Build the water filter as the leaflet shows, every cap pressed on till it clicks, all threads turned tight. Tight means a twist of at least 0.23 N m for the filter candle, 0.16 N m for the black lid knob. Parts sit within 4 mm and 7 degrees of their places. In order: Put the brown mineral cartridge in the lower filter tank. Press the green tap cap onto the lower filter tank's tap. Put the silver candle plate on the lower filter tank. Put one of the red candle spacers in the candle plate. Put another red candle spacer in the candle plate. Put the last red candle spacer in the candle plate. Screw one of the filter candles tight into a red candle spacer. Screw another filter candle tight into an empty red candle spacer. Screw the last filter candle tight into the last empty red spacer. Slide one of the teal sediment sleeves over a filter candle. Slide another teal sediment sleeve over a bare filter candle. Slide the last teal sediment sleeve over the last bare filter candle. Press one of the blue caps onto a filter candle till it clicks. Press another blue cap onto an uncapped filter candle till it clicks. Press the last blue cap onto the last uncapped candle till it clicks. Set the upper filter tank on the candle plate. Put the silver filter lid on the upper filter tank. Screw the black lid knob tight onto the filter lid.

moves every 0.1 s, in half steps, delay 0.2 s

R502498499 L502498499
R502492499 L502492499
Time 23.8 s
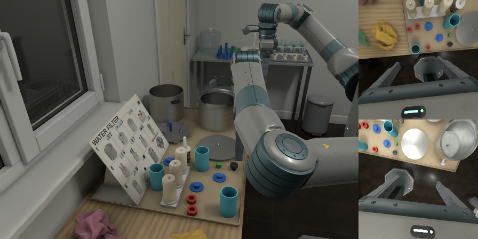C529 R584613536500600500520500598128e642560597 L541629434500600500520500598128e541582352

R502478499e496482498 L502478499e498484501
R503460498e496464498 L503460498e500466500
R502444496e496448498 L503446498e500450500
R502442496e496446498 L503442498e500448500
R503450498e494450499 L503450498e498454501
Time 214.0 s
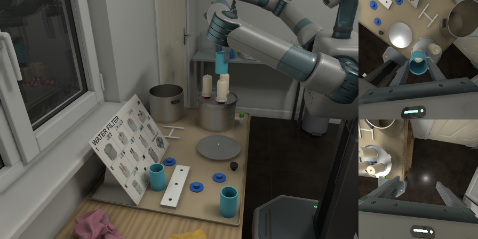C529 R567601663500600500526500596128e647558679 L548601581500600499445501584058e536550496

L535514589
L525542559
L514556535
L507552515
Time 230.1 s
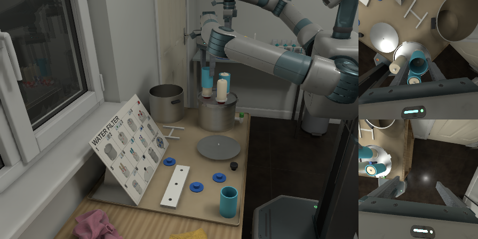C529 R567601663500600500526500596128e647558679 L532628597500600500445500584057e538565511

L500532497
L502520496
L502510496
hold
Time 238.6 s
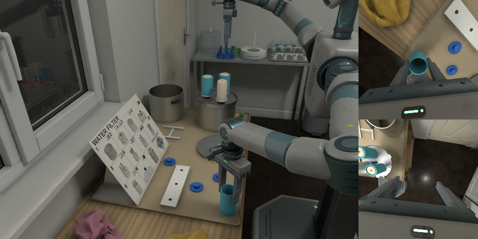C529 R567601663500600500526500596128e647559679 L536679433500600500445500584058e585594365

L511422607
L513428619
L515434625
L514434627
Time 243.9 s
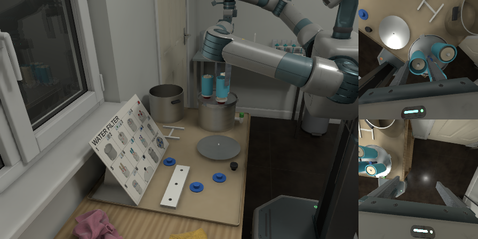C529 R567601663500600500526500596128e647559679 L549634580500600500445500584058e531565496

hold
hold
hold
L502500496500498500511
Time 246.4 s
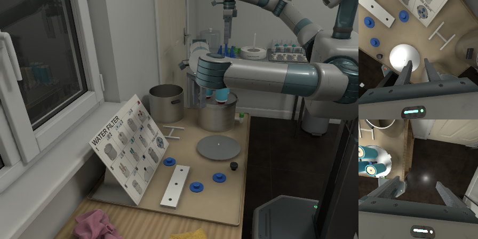C529 R567601663500600500526500596128e647559679 L516648544500600500445500583042e524575461

L421574410
L421574410e504540446
L421574410
L420574412
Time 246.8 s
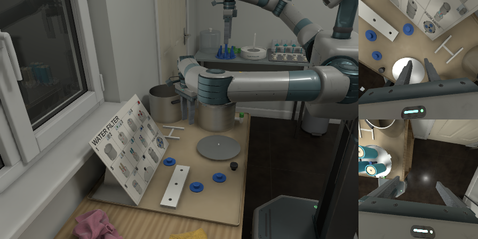C529 R567601663500600500526500596128e647559679 L503661530500600500445500583042e524584449

L424574414
L428578419
L441574432
L457570450
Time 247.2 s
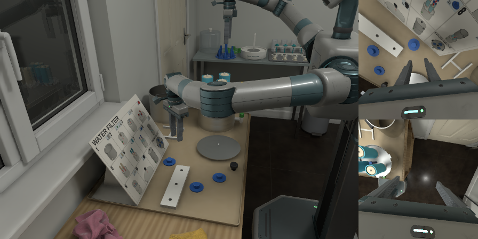C529 R567601663500600500526500596128e647559679 L490674516500600500445500583042e525590440

L474558469
L487544483
L496528491
hold
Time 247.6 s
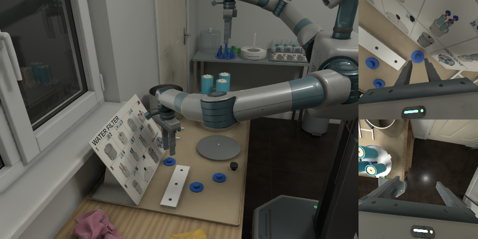C529 R567601663500600500526500596128e647559679 L482685508500600500445500583042e526597437

L502504499
hold
hold
hold
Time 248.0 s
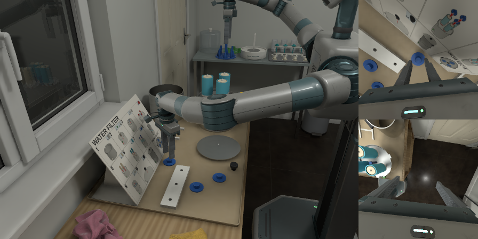C529 R567601663500600500526500596128e647559679 L482688507500600500445500583042e526599437

hold
hold
L502498499
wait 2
L502514499500502500500
L503530498
L503542498
L503544498
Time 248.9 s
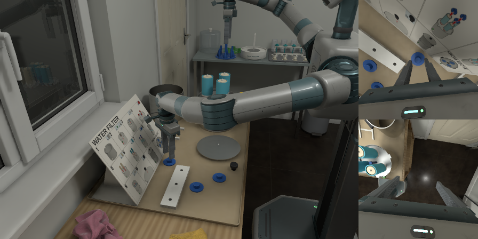C529 R567601663500600500526500596128e647559679 L482689508500600500445500584042e526600437

L502534499
L502524499
L502512499
hold
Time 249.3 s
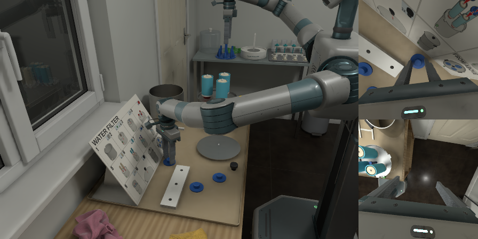C529 R567601663500600500526500596128e647559679 L482696507500600500446500584042e526604438

hold
L502500499500500500472
hold
hold
hold
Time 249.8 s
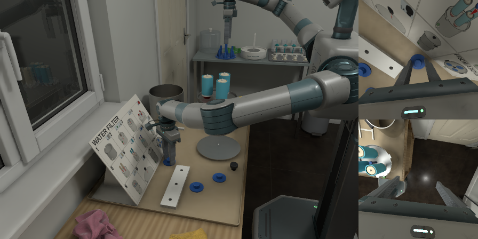C529 R567601663500600500526500596128e647559679 L482697508500600500446500584037e526604439

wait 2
L503486498
L506468501
L511436511
L523408527
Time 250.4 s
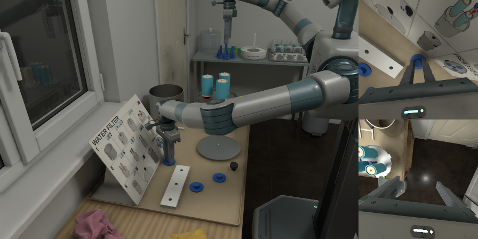C529 R567601663500600500526500596128e647559679 L482697508500600500446500584025e526604439

L540394545e492440516
L552390561
L561396574
L566404580
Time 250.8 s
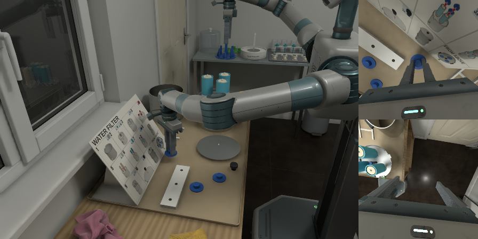C529 R567601663500600500526500596128e647559679 L485684511500600500445500584025e526598438

L570410585
L572414588
L574418590
L575418591
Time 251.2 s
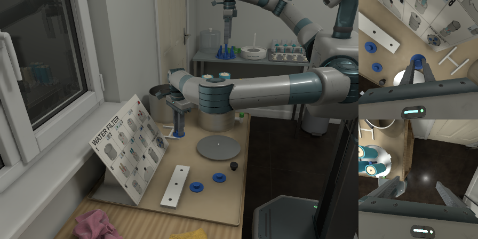C529 R567601663500600500526500596128e647558679 L495668525500600500446500584025e524588445

L575418591
L575418591e503448583
L575418591
L574418590
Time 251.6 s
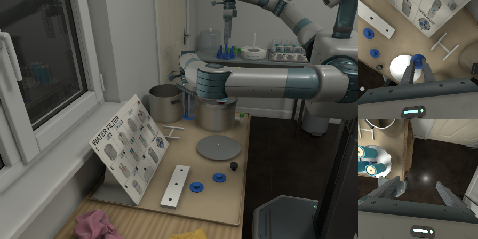C529 R567601663500600500526500596128e647558679 L507654540500600500446500584025e523581456

L575418591
L575418591
L575418591
L574418590
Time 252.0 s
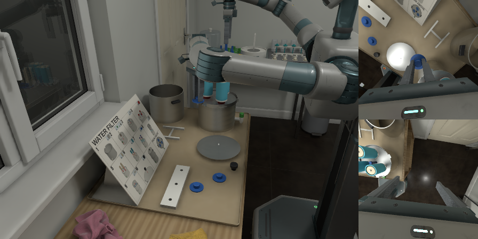C529 R567601663500600500526500596128e647559679 L519641556500600500446500584025e525572471

L574418590
L576422590
L579424593
L580430595
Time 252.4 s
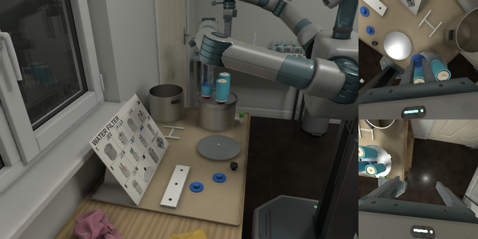C529 R567601663500600500526500596128e647559679 L531628571500600500445500584025e529564486

L581440599
L580454598
L572480588
L560508572
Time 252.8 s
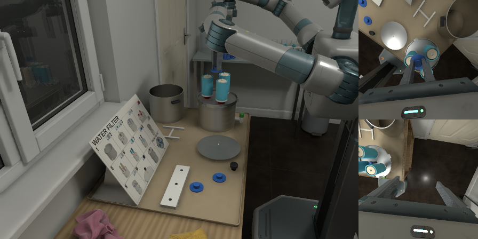C529 R567601663500600500526500596128e647559679 L544616587500600499445501584025e537556503

L542536548
L525552529
L511550511
L507540502
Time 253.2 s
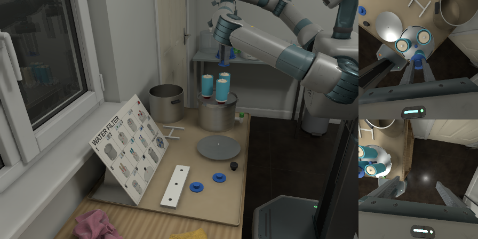C529 R567601663500600500526500596128e647559679 L554616601500600499446501584025e544556517

hold
L503508498
hold
hold
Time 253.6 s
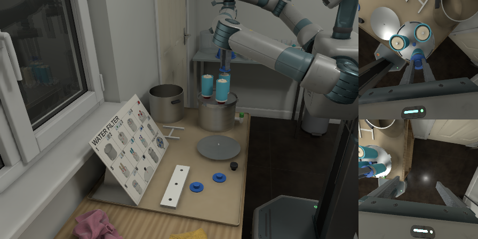C529 R567601663500600500526500596128e647559679 L556623603500600500446500584025e544560518

hold
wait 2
L501498494
hold
hold
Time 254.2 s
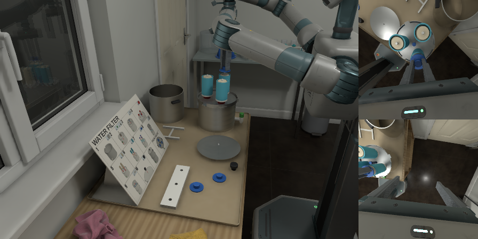C529 R567601663500600500526500596128e647559679 L556623603500600500446500584025e544560518

hold
hold
L503508498
L503520498e501506504
L503528498e498512504
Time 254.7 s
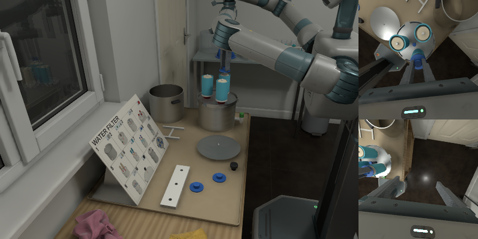C529 R567601663500600500526500596128e647559679 L556623603500600500446500584025e544560518

L503530498
L503526498
L502522496
L502518496
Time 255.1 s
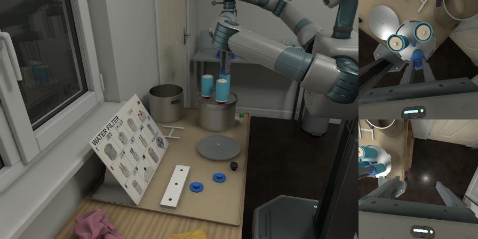C529 R567601663500600500526500596128e647558679 L556628603500600500446500584025e543561518

L500520497
hold
hold
L503508498
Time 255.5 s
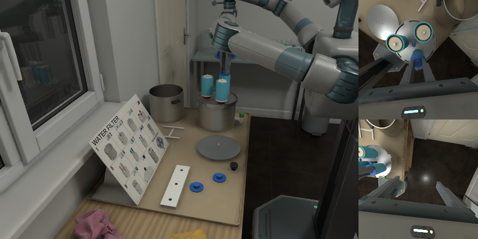C529 R567601663500600500526500596128e647558679 L556628603500600500445500584025e543562518

L503500498500500500511
hold
L502498496
L504498495
L504496495
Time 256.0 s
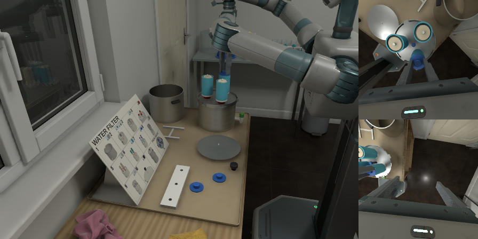C529 R567601663500600500526500596128e647558679 L556628603500600500445500584036e543562518

L504484495
L501466494
L499442486
L497428470
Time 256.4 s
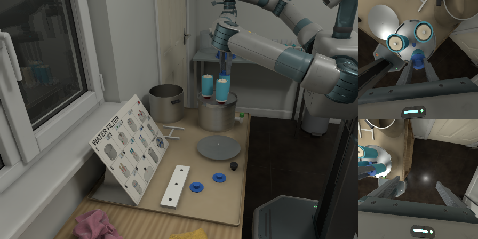C529 R567601663500600500526500596128e647558679 L556627603500600500446500584036e543562518

L492434440
L486454413500500500506
L483486385
L480512372
